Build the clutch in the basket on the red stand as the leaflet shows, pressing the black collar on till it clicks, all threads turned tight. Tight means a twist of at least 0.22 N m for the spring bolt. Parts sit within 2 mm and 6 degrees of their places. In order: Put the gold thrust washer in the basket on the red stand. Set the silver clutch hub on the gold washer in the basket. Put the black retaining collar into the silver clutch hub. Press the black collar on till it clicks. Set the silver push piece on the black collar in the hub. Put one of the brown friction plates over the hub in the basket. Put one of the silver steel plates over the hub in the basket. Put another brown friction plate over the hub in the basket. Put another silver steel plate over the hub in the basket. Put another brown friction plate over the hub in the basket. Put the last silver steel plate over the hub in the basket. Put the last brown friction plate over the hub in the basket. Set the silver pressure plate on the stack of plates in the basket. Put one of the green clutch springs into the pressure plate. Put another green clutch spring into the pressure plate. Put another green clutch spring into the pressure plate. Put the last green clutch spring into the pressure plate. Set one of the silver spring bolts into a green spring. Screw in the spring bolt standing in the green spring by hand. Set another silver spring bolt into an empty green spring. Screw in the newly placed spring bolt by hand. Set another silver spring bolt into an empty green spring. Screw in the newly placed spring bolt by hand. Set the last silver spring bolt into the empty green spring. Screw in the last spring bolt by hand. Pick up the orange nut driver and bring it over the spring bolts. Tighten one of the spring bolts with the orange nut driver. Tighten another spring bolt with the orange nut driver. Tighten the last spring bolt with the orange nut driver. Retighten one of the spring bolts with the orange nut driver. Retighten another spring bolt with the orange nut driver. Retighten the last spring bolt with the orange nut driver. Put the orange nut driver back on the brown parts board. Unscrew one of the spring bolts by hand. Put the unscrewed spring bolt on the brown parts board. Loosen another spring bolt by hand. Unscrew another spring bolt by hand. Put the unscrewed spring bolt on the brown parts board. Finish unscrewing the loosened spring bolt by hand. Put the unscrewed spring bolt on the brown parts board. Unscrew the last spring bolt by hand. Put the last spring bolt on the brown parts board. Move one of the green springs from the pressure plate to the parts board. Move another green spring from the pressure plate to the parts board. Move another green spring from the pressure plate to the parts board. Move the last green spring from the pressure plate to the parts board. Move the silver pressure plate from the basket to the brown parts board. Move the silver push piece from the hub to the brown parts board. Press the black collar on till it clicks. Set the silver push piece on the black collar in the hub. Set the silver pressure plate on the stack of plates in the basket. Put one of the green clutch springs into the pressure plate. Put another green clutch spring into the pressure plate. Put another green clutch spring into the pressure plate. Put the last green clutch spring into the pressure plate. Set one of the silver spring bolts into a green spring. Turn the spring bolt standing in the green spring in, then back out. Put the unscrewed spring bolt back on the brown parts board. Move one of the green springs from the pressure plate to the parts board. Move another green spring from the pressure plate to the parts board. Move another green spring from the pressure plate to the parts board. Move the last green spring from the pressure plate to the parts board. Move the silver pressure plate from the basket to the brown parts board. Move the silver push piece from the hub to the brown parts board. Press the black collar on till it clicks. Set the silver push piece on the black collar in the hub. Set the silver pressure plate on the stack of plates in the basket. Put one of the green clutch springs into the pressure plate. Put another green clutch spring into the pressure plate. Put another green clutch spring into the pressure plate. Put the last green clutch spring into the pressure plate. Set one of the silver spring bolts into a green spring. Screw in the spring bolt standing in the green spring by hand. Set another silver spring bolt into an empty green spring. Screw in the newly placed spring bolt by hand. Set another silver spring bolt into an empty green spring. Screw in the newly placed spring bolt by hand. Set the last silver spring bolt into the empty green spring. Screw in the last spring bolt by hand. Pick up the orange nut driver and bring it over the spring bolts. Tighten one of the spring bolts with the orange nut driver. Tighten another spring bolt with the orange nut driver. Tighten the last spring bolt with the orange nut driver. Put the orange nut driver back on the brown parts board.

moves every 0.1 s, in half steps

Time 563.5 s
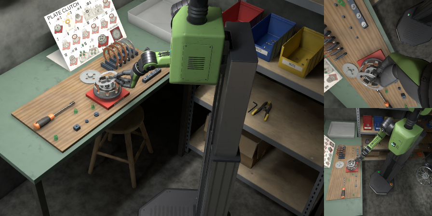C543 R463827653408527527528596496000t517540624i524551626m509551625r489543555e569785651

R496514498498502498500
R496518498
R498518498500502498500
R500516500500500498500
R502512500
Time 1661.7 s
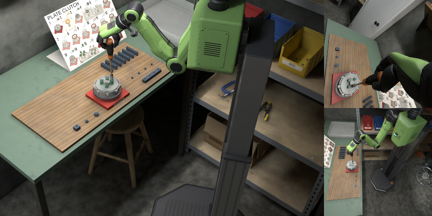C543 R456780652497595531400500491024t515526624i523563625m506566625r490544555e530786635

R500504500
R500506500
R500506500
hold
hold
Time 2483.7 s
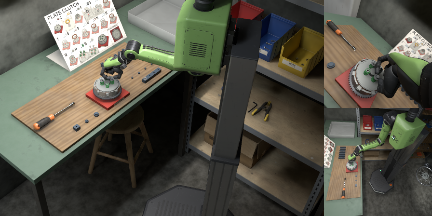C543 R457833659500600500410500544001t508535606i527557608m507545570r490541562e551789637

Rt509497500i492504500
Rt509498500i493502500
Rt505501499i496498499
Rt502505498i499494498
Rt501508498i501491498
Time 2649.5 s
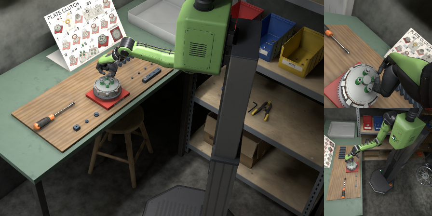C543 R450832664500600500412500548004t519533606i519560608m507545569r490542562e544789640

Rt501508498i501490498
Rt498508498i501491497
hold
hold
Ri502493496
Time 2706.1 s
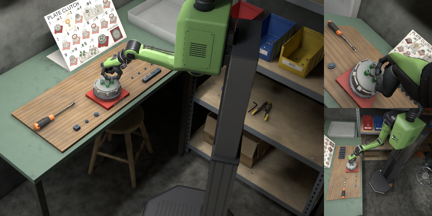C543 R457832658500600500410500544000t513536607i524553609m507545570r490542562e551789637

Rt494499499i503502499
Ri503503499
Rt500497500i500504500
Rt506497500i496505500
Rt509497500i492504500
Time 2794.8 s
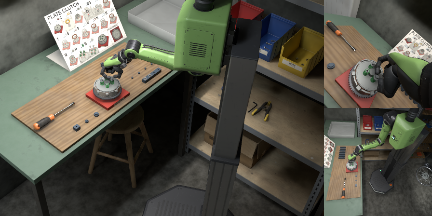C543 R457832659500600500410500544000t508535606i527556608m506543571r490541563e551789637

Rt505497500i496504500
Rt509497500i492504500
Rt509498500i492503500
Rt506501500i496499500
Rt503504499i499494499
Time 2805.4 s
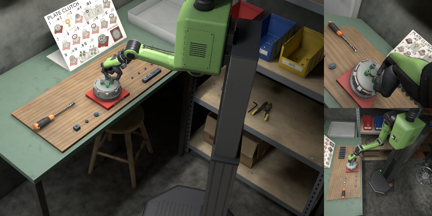C543 R456832658500600500410500544000t518535606i519556608m507544571r490540562e551789636

Ri501494497m500500497
Rm500500497r500500497
Rm500500497r500501497
hold
Rm500500497r500501498
hold
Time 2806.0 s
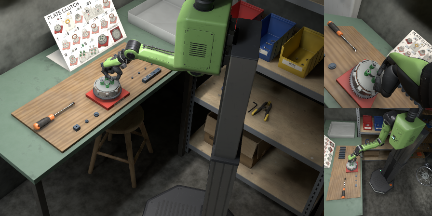C543 R456832658500600500410500544000t517535606i519556608m507544565r490541558e551789636

Rm500501498r500501498
hold
hold
R500498500
R500496500
R500494500
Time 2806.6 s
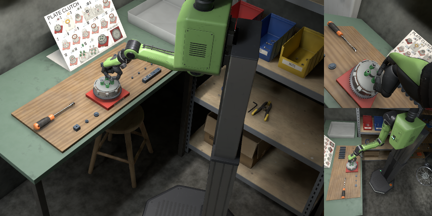C543 R456832658500600500410500544000t517535606i519555608m507545564r490542556e551789636

R502494500
hold
hold
hold
hold
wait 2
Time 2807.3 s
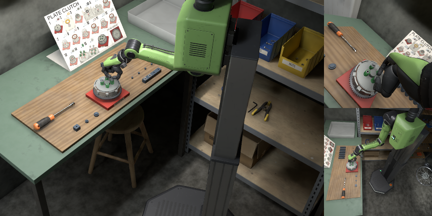C543 R457831658500600500410500544000t517534606i519555608m507545564r490542556e551789636

hold
R500504500498502500500t500503499i500497499
R500508502496504500500t500500499i500499500
R500506502494510502500t500498500i500502500
R502502502492514504500t500496500i500503499
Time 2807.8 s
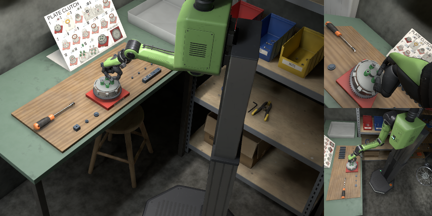C543 R456832658499600498412500547001t517534606i519555608m507545564r490542556e551789637

R502500500490516507500i499504500
R500500500490516507500t500499500i499505500m500499503r500499502
R500500500490516507500m500499506r500499505
R500500502490516509500m500500506r500500506
R500500502490516509500t500501500m500500506r500499506
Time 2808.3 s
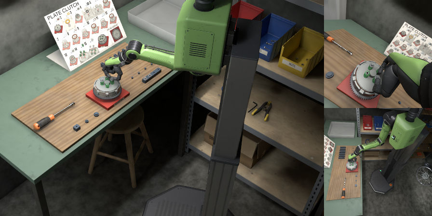C543 R456832658492599490419500559006t517531606i518562608m507544569r490541560e553789637

R502500502488516509500m500500505r500499505
R502500500488516509500
R502500500490516509500r500500502
R502500502490514509500
R500500502491514511500
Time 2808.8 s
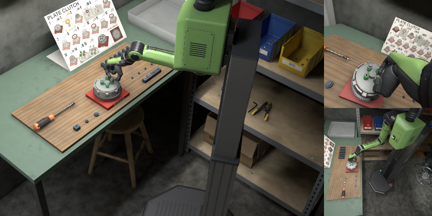C543 R456832658483597482428500570005t517532606i518562608m507543574r490540566e556789638

R500500500492512508500
R502500500494508506500
hold
R500500500498502500500
hold
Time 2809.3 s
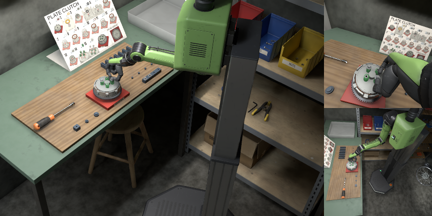C543 R457832658477595479433500574005t517532606i518562608m507543574r490540566e558789638

Rt500505500i500495500
hold
hold
Rt501497500i501495500
Rt500497500i500495500
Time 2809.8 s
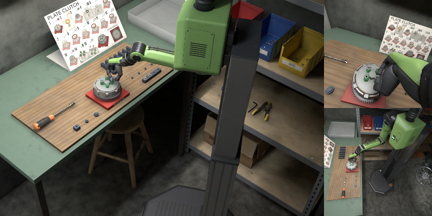C543 R456832658477595479433500574000t517535607i518557608m507543574r490540566e558789638

Rt500499499i500499499
Rt500503498i500498497m500500499r500500499
Rt501505498i501497497m500500497r500500497
hold
Rt501505498i501495498m500500497r500500497
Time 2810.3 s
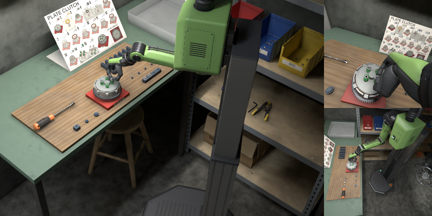C543 R456832658477595479433500574000t518535606i519556607m507544571r490540563e558789638

Rt500505498m500500497r500500497
Rm500500497
Rm500500497r500501497
Rm500500497r500501497
hold
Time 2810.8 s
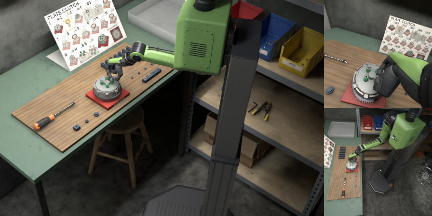C543 R456832658477595479433500574000t518535606i519556608m507544567r490541559e558789638

Rm500500497r500501497
hold
hold
R500500500502496498500m500501498r500501499
R500500498506494496500
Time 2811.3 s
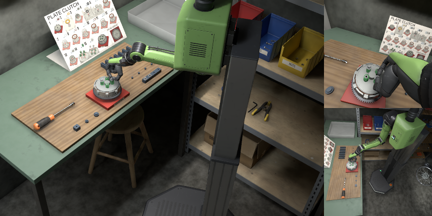C543 R456832658478595479433500574000t518535606i519556608m507544563r490543556e557789638

R498500498508490494500
R498500498508490494500
R500500498508488492500
R500500498508488492500
R498498500510488493500
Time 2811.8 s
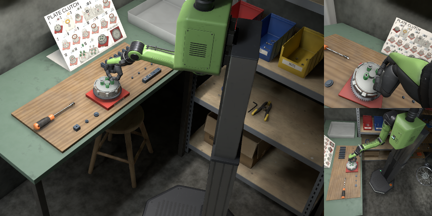C543 R457832658486598484426500567000t518535606i519556608m507545562r490543555e555789638

R498498500508488494500
R498498498508488494500
R500498498508486494500
R500498498510486493500
R498498498508486494500
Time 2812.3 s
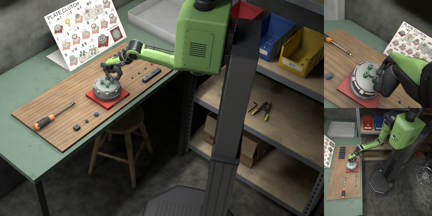C543 R457832658493599490419500558000t518535606i519556608m507545562r490543555e553789637

R498498498508488496500
R500498498508488496500
R500498498508486496500
R498498498508486496500
R498498498508488496500
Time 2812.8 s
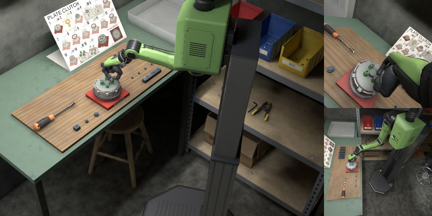C543 R456832658498600497412500548000t518535606i519556608m507545562r490543555e552789637

R500496498508490498500
R500494498504492500500
R500492498502496500500t500506497i501494496
hold
Ri501496499
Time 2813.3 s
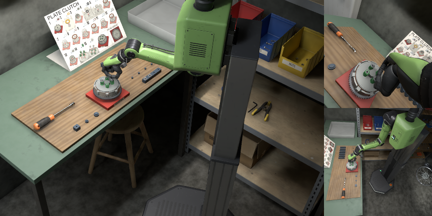C543 R456830658499600501410499543000t518539604i520551605m507545562r490543555e551789637

hold
Rt500502502i500500502m499499512r500497511
hold
Rt500503501
Rt500500499i500499500r500500502
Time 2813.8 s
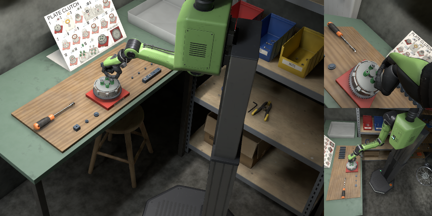C543 R456831658500600500410500543000t518540607i519552608m506543574r490540566e551789637

Rt500502499i500497499m500500499r500500498
Rm500500497r500500497
Rr500500497
Rm500500497r500501497
Rm500500497
hold
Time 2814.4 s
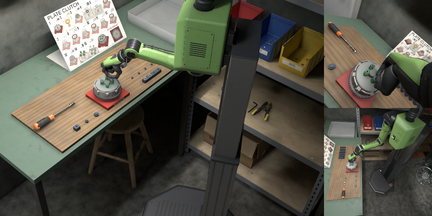C543 R456831658500600500410500543000t517540607i519551608m506544570r490541562e551789637

hold
Rt501499499i500502499m500500501r500500501
Rt500494501i499508500m500500502r500499503
Rt500492500i498511500m500501504r500499505
Rm500500502
Ri499505500m500500502
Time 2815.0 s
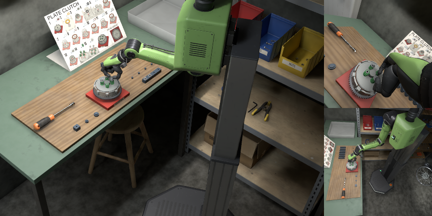C543 R456831658500600500410500543005t517533606i518561608m506544572r490540566e551789637

Rm500500502
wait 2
Rm500500501
hold
R500502502
R502504502500502500500
R502506504
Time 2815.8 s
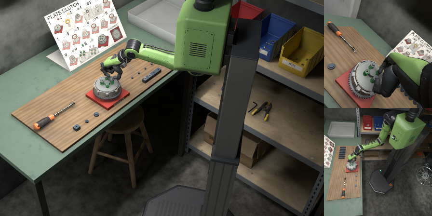C543 R457831658500600500410500544007t517531606i518563608m506544574r490540566e551789637

R502506502
R500504500
hold
hold
Rt500502500i500498500
Rt500505500i500495500
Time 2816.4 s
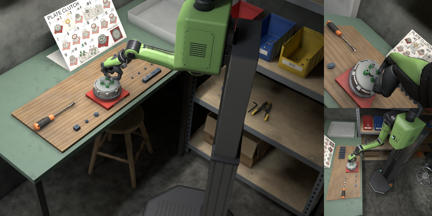C543 R457832658500600500410500544006t517532606i518562608m506544574r490540566e552789637

hold
Ri500495500
Rt500497500i500495500
Ri500495500
Ri500495500
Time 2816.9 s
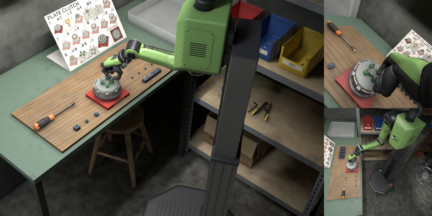C543 R457832658500600500410500544002t517533607i519555608m506544574r490540566e552789637

Rt500500499i500499499
Rt501503499i501497498m500500499r500500498
Rt501506498i501496497m500500497r500500497
Ri501495497
Rt500506498i501494497m500500497r500500497
R500500500m500500497r500500497
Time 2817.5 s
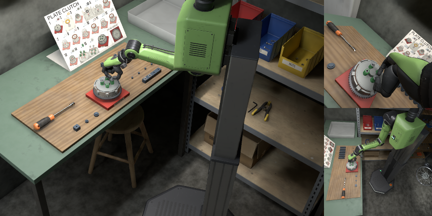C543 R457832659500600500410500544000t518534606i519555608m506544571r490540563e552789637

Rm500500497
Rm500500497r500500497
hold
Rm500500497r500501497
hold
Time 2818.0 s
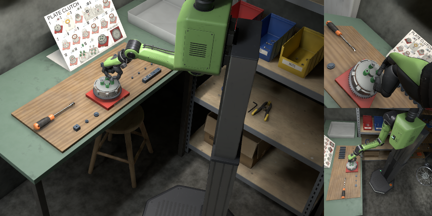C543 R457832659500600500410500544000t517535606i519555608m507544567r490540559e552789637

Rm500500497r500501498
hold
hold
Rm500501498r500501499
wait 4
Rt501505498i501496498m500500501r500500501
Rt500499500i500503500m500500502r500499502
